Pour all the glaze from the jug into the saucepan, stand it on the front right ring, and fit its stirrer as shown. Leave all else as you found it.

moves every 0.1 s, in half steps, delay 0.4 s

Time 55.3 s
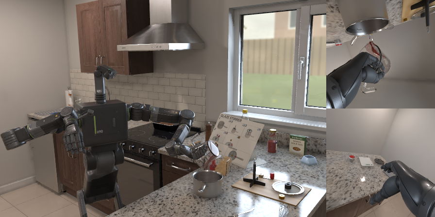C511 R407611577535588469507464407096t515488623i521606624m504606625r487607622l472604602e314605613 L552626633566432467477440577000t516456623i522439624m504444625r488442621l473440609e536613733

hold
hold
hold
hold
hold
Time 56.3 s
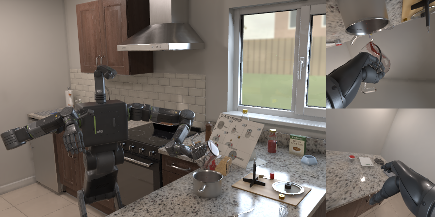C511 R407611577535588469507464407096t515488623i521606624m504606625r487607622l472604602e314605613 L552626633566432467477440577000t516456623i522439624m504444625r488442621l473440609e536613733

hold
Li500509497
hold
hold
hold
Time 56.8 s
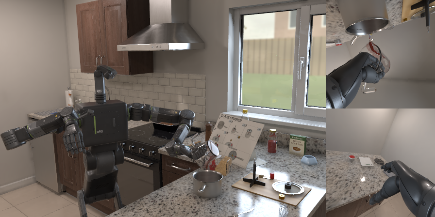C511 R407611577535588469507464407096t515488623i521606624m504606625r487607622l472604602e314605613 L552626633566432467477440577000t516456623i521439625m504443625r488442621l473440609e536613733

hold
hold
hold
hold
hold
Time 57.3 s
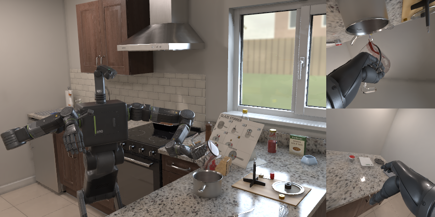C511 R407611577535588469507464407096t515488623i521606624m504606625r487607622l472604602e314605613 L552626633566432467477440577000t516456623i521439625m504443625r488442621l473440609e536613733

hold
hold
hold
hold
hold
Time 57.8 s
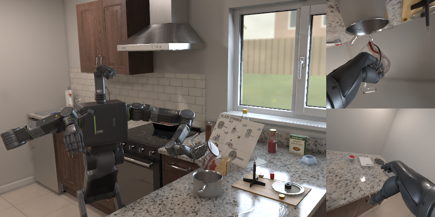C511 R407611577535588469507464407096t515488623i521606624m504606625r487607622l472604602e314605613 L552626633566432467477440577000t516456623i521439625m504443625r488442621l473440609e536613733

hold
hold
hold
hold
hold
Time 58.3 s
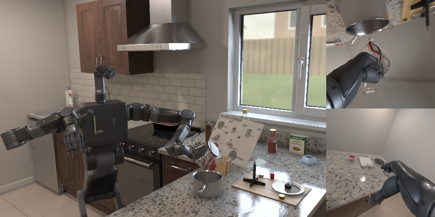C511 R407611577535588469507464407096t515488623i521606624m504606625r487607622l472604602e314605613 L552626633566432467477440577000t516456623i521439625m504443625r488442621l473440609e536613733

hold
hold
hold
hold
hold
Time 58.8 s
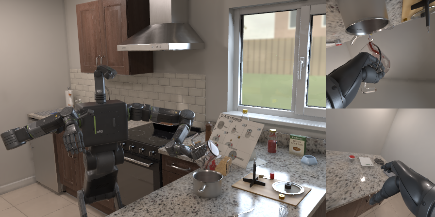C511 R407611577535588469507464407096t515488623i521606624m504606625r487607622l472604602e314605613 L552626633566432467477440577000t516456623i521439625m504443625r488442621l473440609e536613733

hold
hold
hold
hold
hold
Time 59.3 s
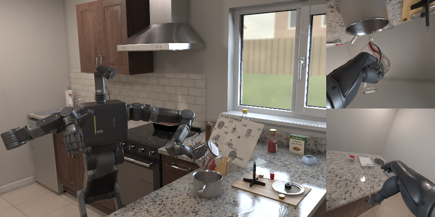C511 R407611577535588469507464407096t515488623i521606624m504606625r487607622l472604602e314605613 L552626633566432467477440577000t516456623i521439625m504443625r488442621l473440609e536613733

hold
hold
hold
hold
hold
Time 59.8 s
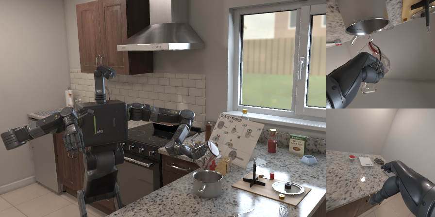C511 R407611577535588469507464407096t515488623i521606624m504606625r487607622l472604602e314605613 L552626633566432467477440577000t516456623i521439625m504443625r488442621l473440609e536613733

hold
hold
hold
hold
hold
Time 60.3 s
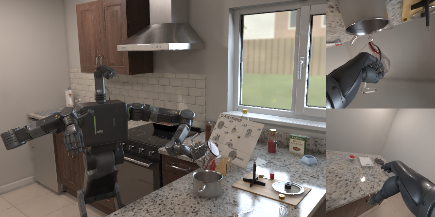C511 R407611577535588469507464407096t515488623i521606624m504606625r487607622l472604602e314605613 L552626633566432467477440577000t516456623i521439625m504443625r488442621l473440609e536613733

hold
hold
hold
hold
hold
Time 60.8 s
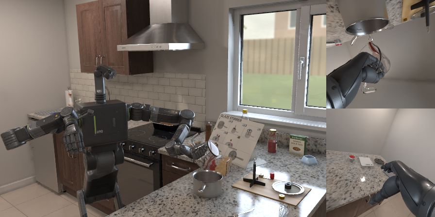C511 R407611577535588469507464407096t515488623i521606624m504606625r487607622l472604602e314605613 L552626633566432467477440577000t516456623i521439625m504443625r488442621l473440609e536613733

hold
hold
hold
hold
hold
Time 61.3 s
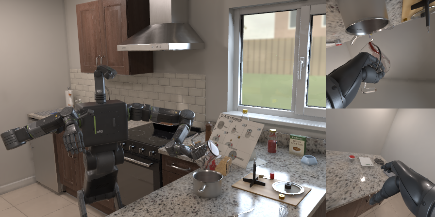C511 R407611577535588469507464407096t515488623i521606624m504606625r487607622l472604602e314605613 L552626633566432467477440577000t516456623i521439625m504443625r488442621l473440609e536613733

hold
hold
hold
hold
hold
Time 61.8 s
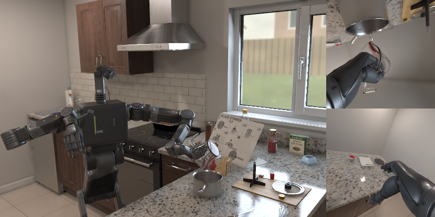C511 R407611577535588469507464407096t515488623i521606624m504606625r487607622l472604602e314605613 L552626633566432467477440577000t516456623i521439625m504443625r488442621l473440609e536613733

hold
hold
hold
Lr500504498
hold
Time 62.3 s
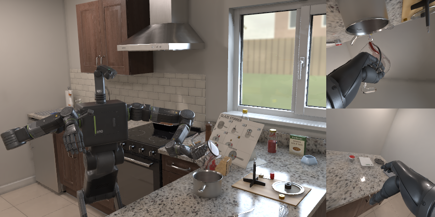C511 R407611577535588469507464407096t515488623i521606624m504606625r487607622l472604602e314605613 L552626633566432467477440577000t516456623i521439625m504443625r488442621l473440609e536613733

hold
hold
hold
hold
hold
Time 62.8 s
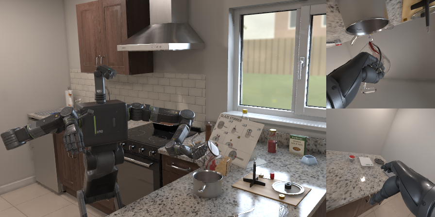C511 R407611577535588469507464407096t515488623i521606624m504606625r487607622l472604602e314605613 L552626633566432467477440577000t516456623i521439625m504443625r488442620l473440609e536613733

hold
hold
hold
hold
hold
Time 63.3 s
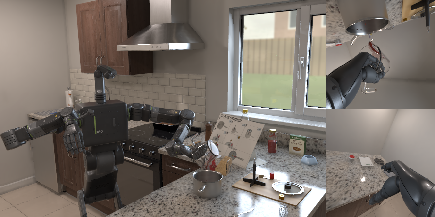C511 R407611577535588469507464407096t515488623i521606624m504606625r487607622l472604602e314605613 L552626633566432467477440577000t516456623i521439625m504443625r488442620l473440609e536613733

hold
hold
hold
hold
hold
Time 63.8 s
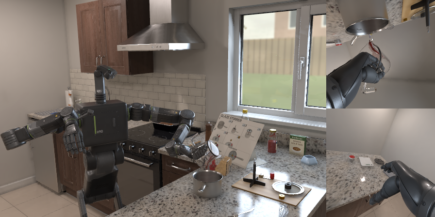C511 R407611577535588469507464407096t515488623i521606624m504606625r487607622l472604602e314605613 L552626633566432467477440577000t516456623i521439625m504443625r488442620l473440609e536613733

hold
hold
hold
hold
hold
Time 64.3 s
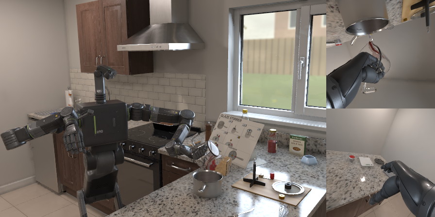C511 R407611577535588469507464407096t515488623i521606624m504606625r487607622l472604602e314605613 L552626633566432467477440577000t516456623i521439625m504443625r488442620l473440609e536613733

hold
hold
hold
hold
hold
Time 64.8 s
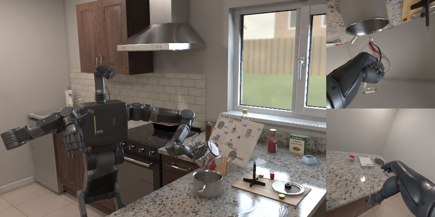C511 R407611577535588469507464407096t515488623i521606624m504606625r487607622l472604602e314605613 L552626633566432467477440577000t516456623i521439625m504443625r488442620l473440609e536613733

hold
hold
hold
hold
hold
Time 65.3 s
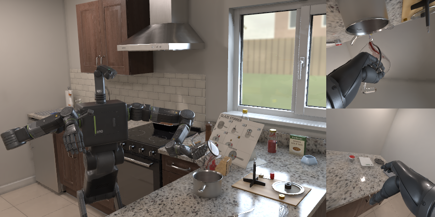C511 R407611577535588469507464407096t515488623i521606624m504606625r487607622l472604602e314605613 L552626633566432467477440577000t516456623i521439625m504443625r488442620l473440609e536613733

hold
hold
hold
hold
hold
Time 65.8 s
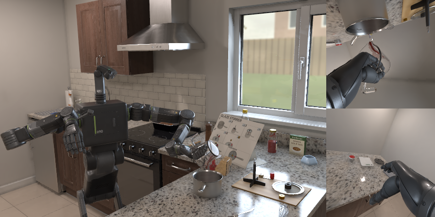C511 R407611577535588469507464407096t515488623i521606624m504606625r487607622l472604602e314605613 L552626633566432467477440577000t516456623i521439625m504443625r488442620l473440609e536613733

Lr500503499l498502499
hold
hold
hold
hold
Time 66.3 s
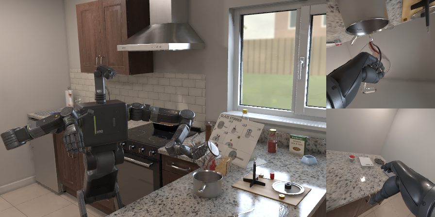C511 R407611577535588469507464407096t515488623i521606624m504606625r487607622l472604602e314605613 L552626633566432467477440577000t516456623i521439625m504443625r487442620l473440609e536613733

hold
hold
hold
hold
hold
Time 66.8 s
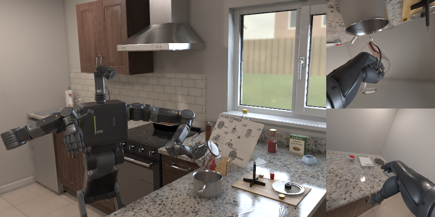C511 R407611577535588469507464407096t515488623i521606624m504606625r487607622l472604602e314605613 L552626633566432467477440577000t516456623i521439625m504443625r487442620l473440608e536613733

hold
hold
hold
hold
hold
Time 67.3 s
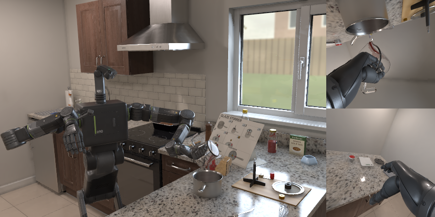C511 R407611577535588469507464407096t515488623i521606624m504606625r487607622l472604602e314605613 L552626633566432467477440577000t516456623i521439625m504443625r487442620l473440608e536613733

hold
hold
hold
hold
hold
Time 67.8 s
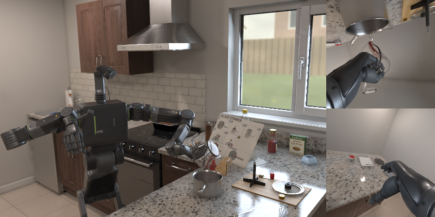C511 R407611577535588469507464407096t515488623i521606624m504606625r487607622l472604602e314605613 L552626633566432467477440577000t516456623i521439625m504443625r487442620l473440608e536613733

hold
hold
hold
hold
hold
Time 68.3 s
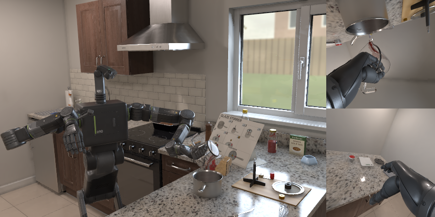C511 R407611577535588469507464407096t515488623i521606624m504606625r487607622l472604602e314605613 L552626633566432467477440577000t516456623i521439625m504443625r487442620l473440608e536613733

hold
hold
hold
hold
hold
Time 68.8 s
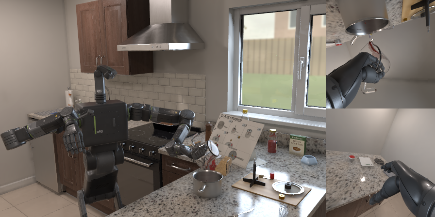C511 R407611577535588469507464407096t515488623i521606624m504606625r487607622l472604602e314605613 L552626633566432467477440577000t516456623i521439625m504443625r487442620l473440608e536613733

hold
hold
hold
hold
hold
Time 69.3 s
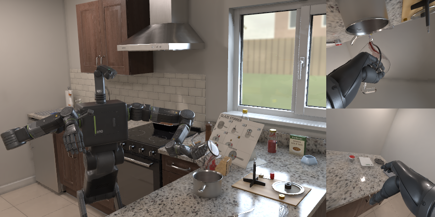C511 R407611577535588469507464407096t515488623i521606624m504606625r487607622l472604602e314605613 L552626633566432467477440577000t516456623i521439625m504443625r487442620l473440608e536613733

Lt498470483l498501500
hold
hold
hold
hold
